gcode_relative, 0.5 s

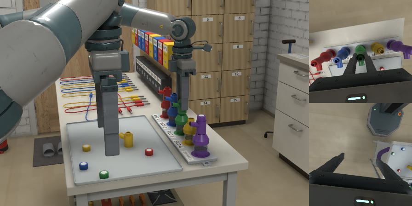R 444 -349 251, 0 0 -100, 0 100 0, 128. L 753 170 114, 1 0 -100, 3 -100 0, 29. Base. Camera 378 -1045 540, 21 93 -31, 97 -23 -1

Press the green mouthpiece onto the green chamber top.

T1 G91 G1 X0.4 Y0.1 Z-0.1 A0.0 B-0.1 C0.0 S128.0
T2 G91 G1 X0.4 Y-0.7 Z-6.1 A0.0 B0.0 C0.0 S0.0
